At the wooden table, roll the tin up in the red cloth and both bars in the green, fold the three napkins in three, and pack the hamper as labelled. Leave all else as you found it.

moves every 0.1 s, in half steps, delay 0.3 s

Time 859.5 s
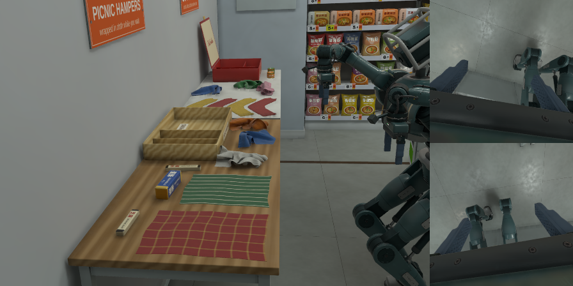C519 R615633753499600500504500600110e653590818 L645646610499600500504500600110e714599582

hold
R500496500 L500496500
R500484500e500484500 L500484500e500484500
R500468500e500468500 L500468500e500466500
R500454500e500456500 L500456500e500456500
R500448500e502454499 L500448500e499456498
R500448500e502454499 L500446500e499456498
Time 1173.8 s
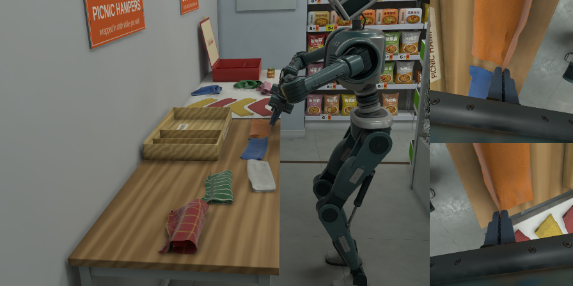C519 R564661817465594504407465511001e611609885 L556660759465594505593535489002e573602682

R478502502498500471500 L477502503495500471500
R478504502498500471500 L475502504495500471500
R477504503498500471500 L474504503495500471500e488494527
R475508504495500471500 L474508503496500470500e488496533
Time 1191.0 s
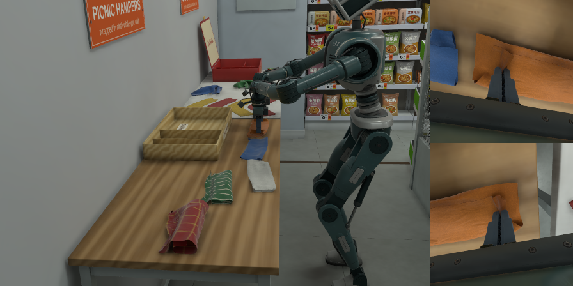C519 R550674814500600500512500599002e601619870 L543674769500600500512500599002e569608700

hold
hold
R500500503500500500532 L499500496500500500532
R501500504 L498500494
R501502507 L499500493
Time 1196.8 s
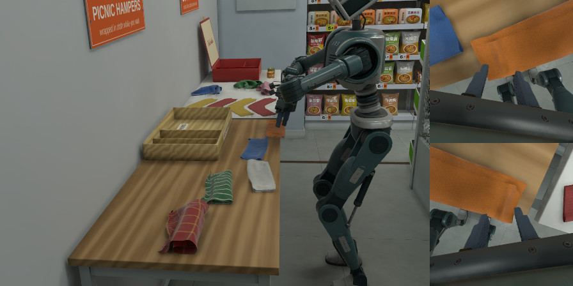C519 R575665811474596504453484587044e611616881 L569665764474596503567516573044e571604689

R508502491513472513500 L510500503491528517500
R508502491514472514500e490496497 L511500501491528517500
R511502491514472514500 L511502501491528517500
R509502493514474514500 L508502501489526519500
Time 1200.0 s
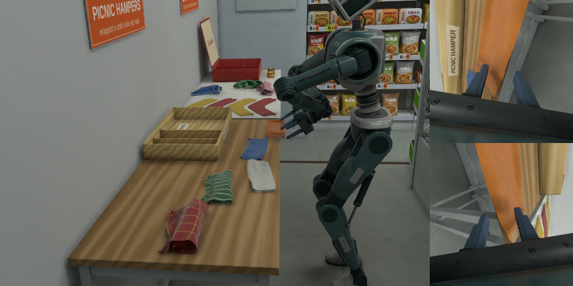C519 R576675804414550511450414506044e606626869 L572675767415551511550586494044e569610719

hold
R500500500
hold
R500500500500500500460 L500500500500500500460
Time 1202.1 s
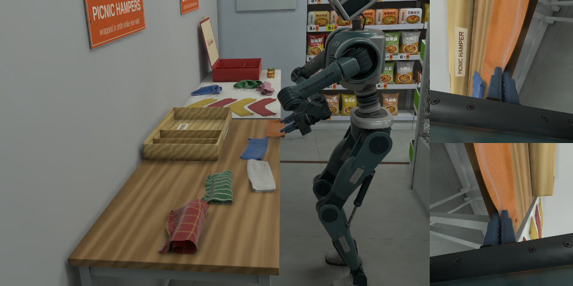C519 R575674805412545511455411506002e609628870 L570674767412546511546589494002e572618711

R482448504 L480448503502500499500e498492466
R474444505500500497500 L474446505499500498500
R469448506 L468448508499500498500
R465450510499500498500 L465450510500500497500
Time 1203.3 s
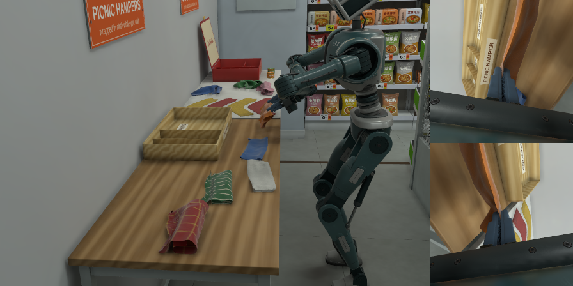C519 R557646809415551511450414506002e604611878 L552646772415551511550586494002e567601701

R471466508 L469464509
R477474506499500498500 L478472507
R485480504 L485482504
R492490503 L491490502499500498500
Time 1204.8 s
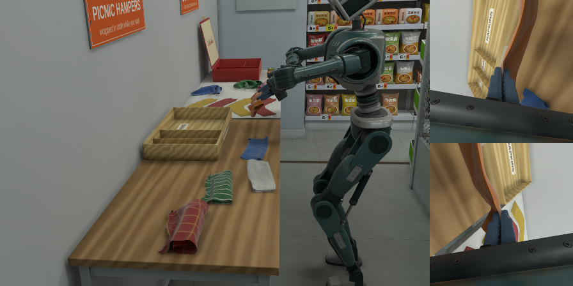C519 R547635812416553511447415507002e603603881 L543635775416554510553584493002e566594699

B527511499
B540516499
B550520498
B555522498
B556523498
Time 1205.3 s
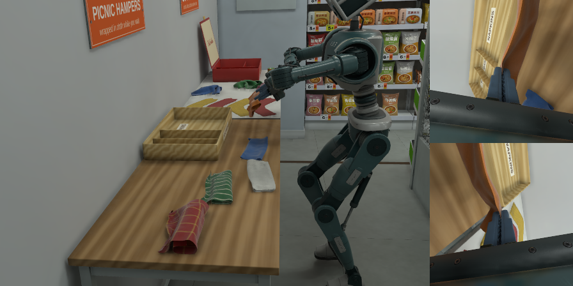C519 R540635810416553511448415507002e593603879 L535635773416553511553585493002e556594697

R499500498 B553522499
B547519499
B536514499
B522509499
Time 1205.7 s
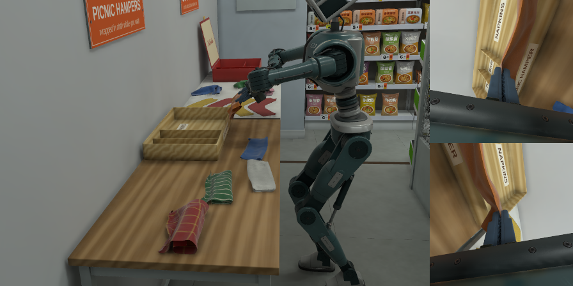C519 R516635804416553511447415507002e570603872 L511635768416554511553584493002e531594691

hold
hold
hold
hold
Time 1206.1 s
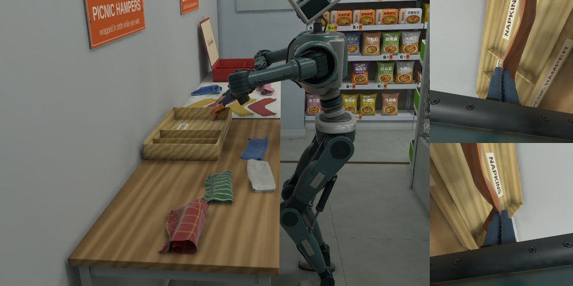C519 R502635801416553512447415507002e558603870 L497635764417554511553584493002e520594688

hold
hold
hold
hold
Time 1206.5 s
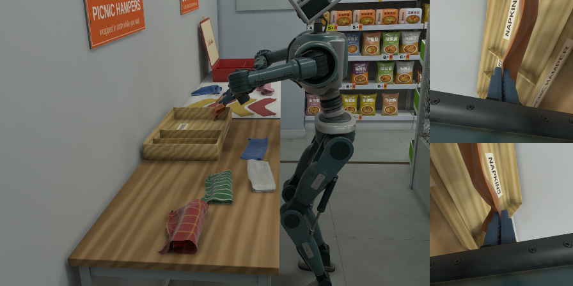C519 R503635801416553511447415507002e559603870 L498635764416554511553584493002e520594688

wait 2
R487502503 L487502503
R472504507 L472504507
R456506512499500498500 L456506512
R446508515 L448508515500500497500
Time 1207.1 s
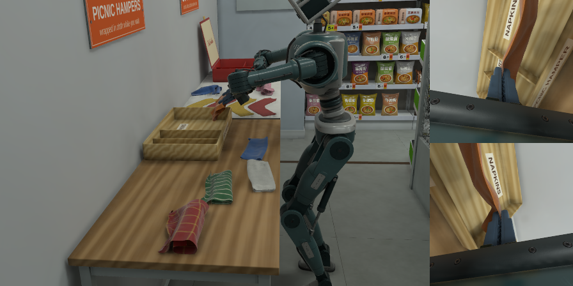C519 R502635801416553512447415507002e559603870 L497635764416554511553584493002e520594688

R441508516500498497500 L442508517
R441508516 L442508517500500497500
R441508516499500498500 L441508516
R443508515499500498500 L441508516499500498500e497494515
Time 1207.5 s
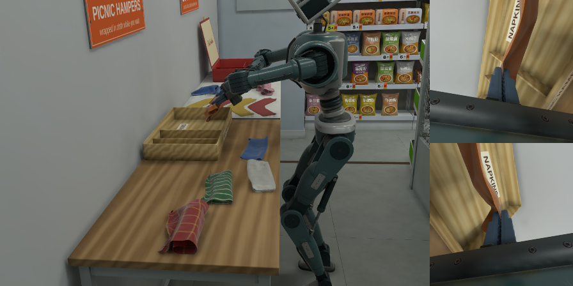C519 R491637804417554511446416507002e559602870 L486637767417555511554584493002e520594688

R443508515 L441508516e496494518
R441508516500500497500 L442508517500500497500e496494518
R441508516 L443508515
R441506516499498498500e486490488 L441508516
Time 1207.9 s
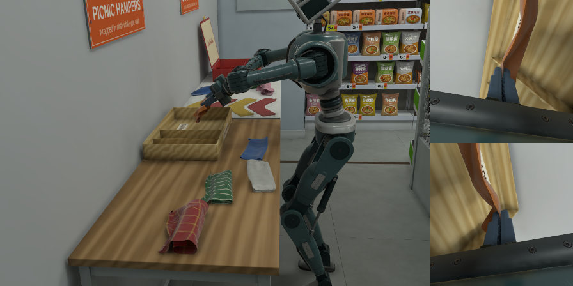C519 R479638807417555511445417507002e558601869 L474638771418556510555583493002e519593692

R441508516499498498500 L444508516
R441508516 L444508516499500498500
R443508515500500497500 L442508517
R441508516 L441508516500500497500
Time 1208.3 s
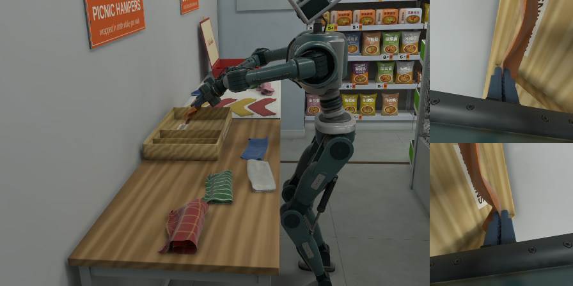C519 R467640811418557510444418507002e555600867 L462640774418557511556582493002e519594696

R441510516499500498500 L443510515500500497500
R443514515499500498500 L444514513500500497500
R446522512499500496500 L447522514499500496500
R452532510499500493500 L452532513499500496500
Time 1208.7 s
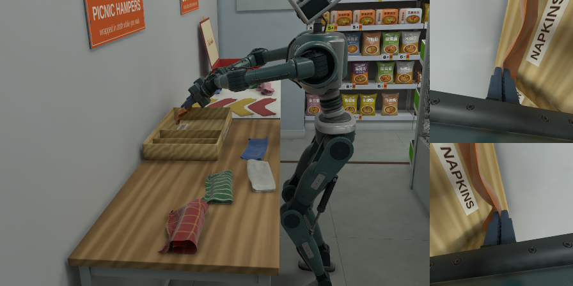C519 R454642814419558510442419507002e551600862 L450642777420559510558581493002e519595703

R461544508499500493500 L459542509499500493500
R468552505498500491500 L468550505498500491500
R487554503500500490500e486508473 L486554501500500490500
R506554501499500488500 L504554499499500488500
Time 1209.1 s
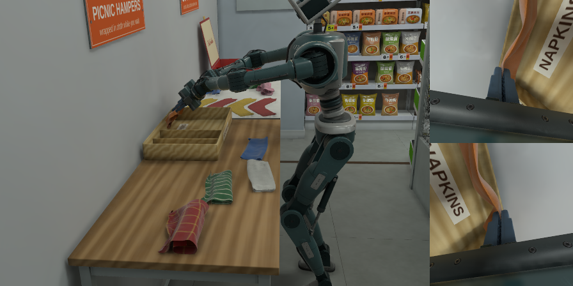C519 R444648816422562510439421508002e547601855 L439649780422562510561579492002e520598712

R530550496497500480500 L529550495497500480500
R545548495496500472500 L545546495496500472500
R542540495498500471500 L545542495496500472500e500502497
R532542495499500476500 L532540495497500477500
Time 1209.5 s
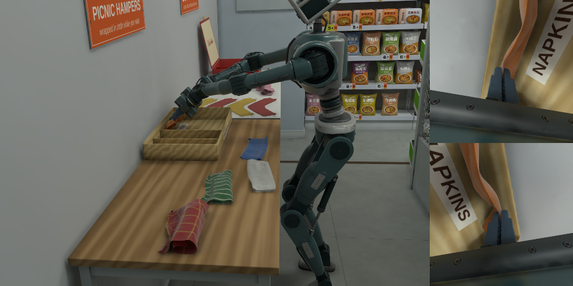C519 R444660816428569509431428509002e545604852 L440660779429569509569572491002e522603716

R520534497496500482500 L520534497498500484500
R514526499499500488500 L513526497499500488500
R507512499 L507514499499500493500
hold
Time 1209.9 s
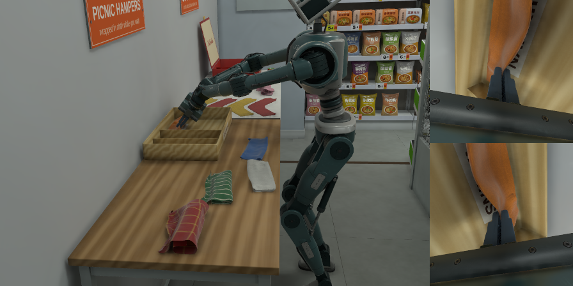C519 R451668815441580507420441510002e545605851 L447668778441580507580560490002e522604716

L500500500
hold
hold
hold
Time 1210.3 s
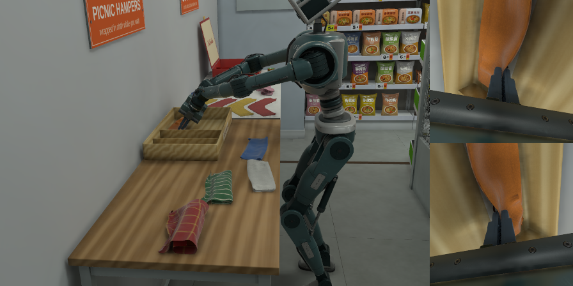C519 R452670815443582507419443510002e545605851 L448670778443582507581557490002e523605717

hold
R502500499 L499498498
hold
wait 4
R503500500500500500517 L503500500500500500518
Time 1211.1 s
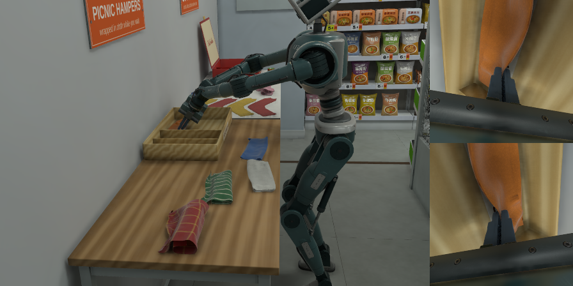C519 R452670815443582507419442510002e545605851 L448670778443582507581557490002e523605717

R504498499 L506500501
R504498499 L504498499
hold
hold
hold
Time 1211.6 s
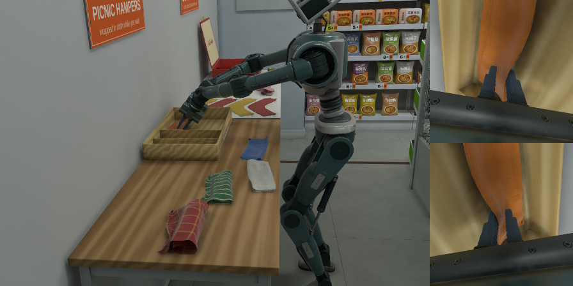C519 R453669815443582507419442510019e546605851 L448670778443582507581557490020e523604716

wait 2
R514500499499500496500 L514500499499500496500
R528498496498500491500 L528500496499500493500
R542492495497500487500 L541492493499500488500
R546484494498498484500 L547484491498500484500
R540470496499498483500 L541468493496500482500
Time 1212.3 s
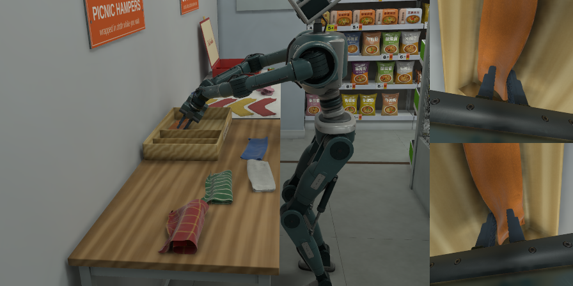C519 R455669815445583507418444510019e546605853 L450669778445583507583556490020e522604714

R528456496499500483500 L528456496498500484500
R520450497498500484500 L520450497498500484500
R520448497498500484500 L520450497498500484500
R523450497499500486500e499466508 L523450497499500486500
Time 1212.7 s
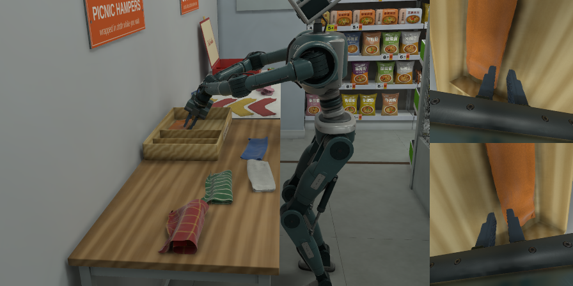C519 R463665814454589506412454511019e547601857 L459664777454588506588547489020e521601710

R528452496499500486500 L526452497497500487500
R530454496499500488500 L529454495497500487500e493470495
R530456496499500488500 L530456496499500488500e496472488
R529458498499500488500 L529460495499500488500
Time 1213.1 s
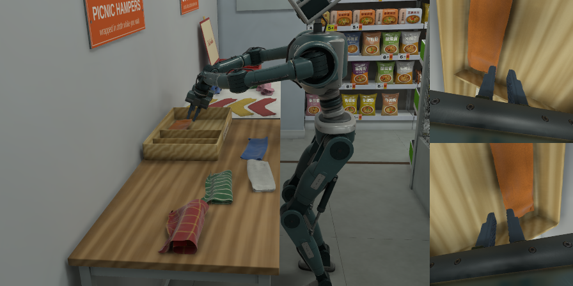C519 R468654813464593505408463511019e547594858 L463654776464593505592537489020e519595708

R525464496500500490500 L526464497498500491500
R519474498499500493500 L519474498499498493500
R514482499 L514482499499500496500
R507490499500500497500 L506492498
